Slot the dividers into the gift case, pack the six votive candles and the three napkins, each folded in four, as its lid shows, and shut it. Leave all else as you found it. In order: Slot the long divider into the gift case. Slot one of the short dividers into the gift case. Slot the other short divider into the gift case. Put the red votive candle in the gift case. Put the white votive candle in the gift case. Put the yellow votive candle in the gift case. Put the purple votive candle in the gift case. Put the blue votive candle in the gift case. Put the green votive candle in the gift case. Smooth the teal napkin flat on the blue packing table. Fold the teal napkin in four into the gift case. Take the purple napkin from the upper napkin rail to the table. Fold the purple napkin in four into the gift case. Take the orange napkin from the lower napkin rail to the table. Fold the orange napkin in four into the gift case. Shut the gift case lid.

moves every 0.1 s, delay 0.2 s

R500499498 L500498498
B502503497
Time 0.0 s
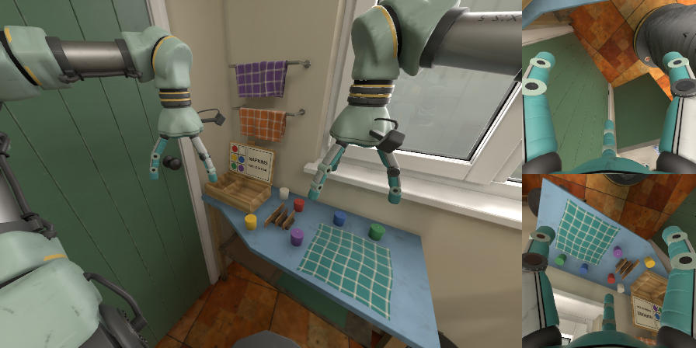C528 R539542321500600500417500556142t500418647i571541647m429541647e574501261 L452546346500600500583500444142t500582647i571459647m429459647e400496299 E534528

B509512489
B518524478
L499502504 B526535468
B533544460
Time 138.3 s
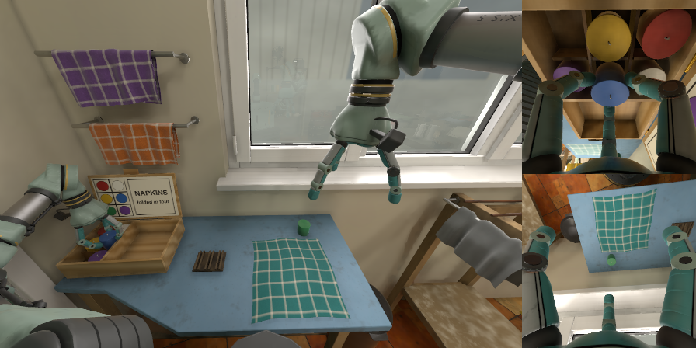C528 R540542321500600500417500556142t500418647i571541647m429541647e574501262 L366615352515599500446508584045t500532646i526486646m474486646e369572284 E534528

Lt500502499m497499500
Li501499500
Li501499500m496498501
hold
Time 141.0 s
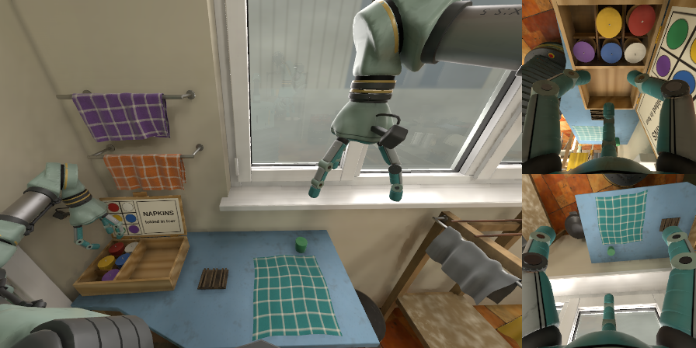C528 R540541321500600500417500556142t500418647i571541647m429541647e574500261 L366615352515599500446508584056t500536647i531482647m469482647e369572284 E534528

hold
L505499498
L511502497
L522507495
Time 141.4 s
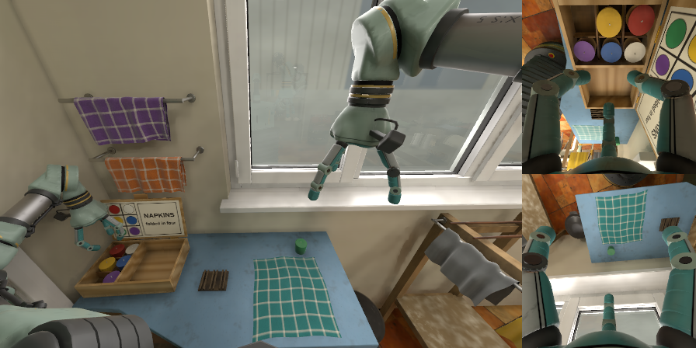C528 R540542321500600500417500556142t500418647i571541647m429541647e574501261 L366616352515599500446508584056t500536647i531482647m469482647e369573284 E534528

L531511494
L541516492
L549519490
L554521490
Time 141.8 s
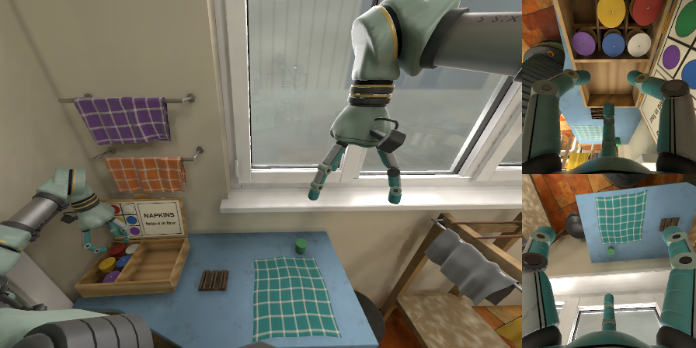C528 R540542321500600500417500556142t500418647i571541647m429541647e574501261 L373618351514599500446508584056t500536647i531482647m469482647e369575283 E534528

L557521490
L558519492501500500500
L560517494501500501500t500501500i501500500m499500500
L562513498e509512515
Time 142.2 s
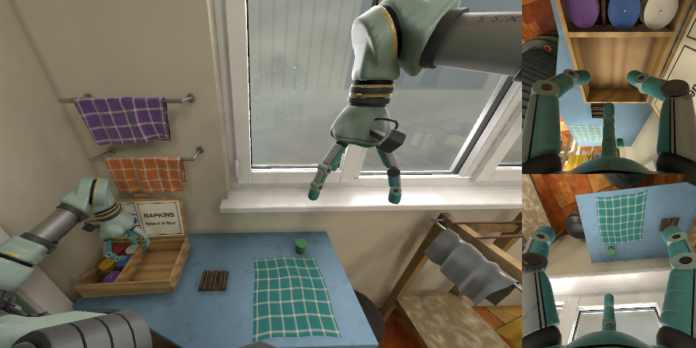C528 R540542321500600500417500556142t500418647i571541647m429541647e574501261 L391626348514599500446507584056t500536647i531482647m469482647e371584280 E534528

L565509502501499502500e510506523
L567505506502499502500e510496531
L568502509502499503500
L569501510502499503500
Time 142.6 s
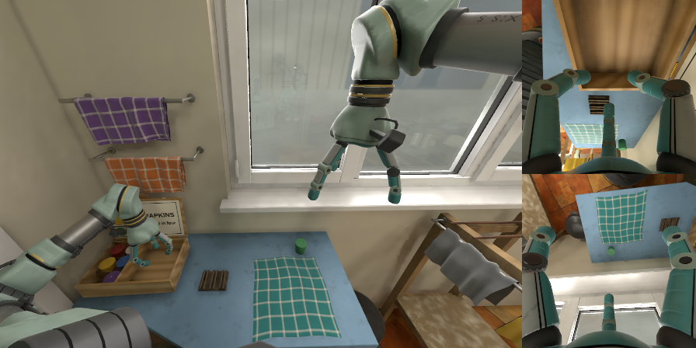C528 R540542321500600500417500556142t500418647i571541647m429541647e574501261 L410630349511599501445505584058t500537647i532482647m468482647e374587286 E534528

L568500510502499503500
L561499509502499502500
L552499507502499502500e518480541
L545499506e517477537
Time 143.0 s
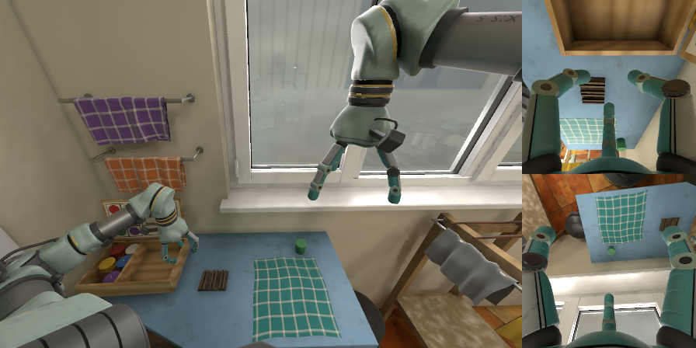C528 R539542321500600500417500556142t500418647i571541647m429541647e574501261 L431631352507600503445501583058t500537647i532482647m468482647e379583300 E534528

L540499506502499502500t500501500i501499500m499499500e519481535
L537499505e521495530
L535499506e526511527
L535499506501500501500
